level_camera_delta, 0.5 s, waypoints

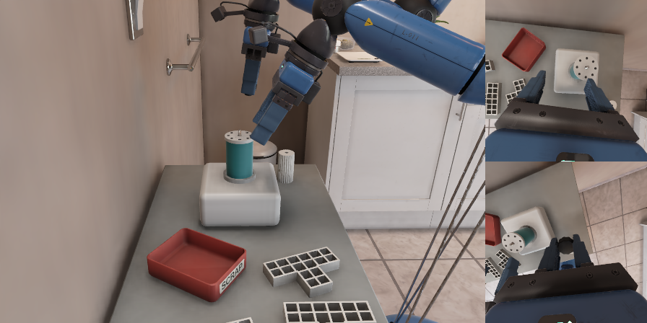R 16 205 846, -15 99 4, 11 -2 99, 28. L 34 234 663, -50 87 3, 8 1 100, 76. Base. Camera 428, 0 41 91, 100 -1 0

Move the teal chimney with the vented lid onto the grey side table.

R518505625505533516472 L483506541502509505500 B500500500
